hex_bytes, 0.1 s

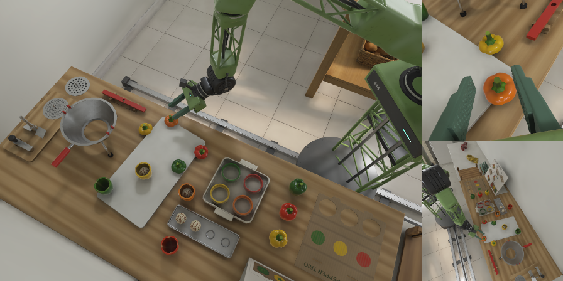R -149 973 603, -78 57 -26, -31 0 95, 47. Base. Camera 1055, 0 90 44, 100 -1 0

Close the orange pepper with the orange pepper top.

7E58028787F87FC7F6ACC800800800
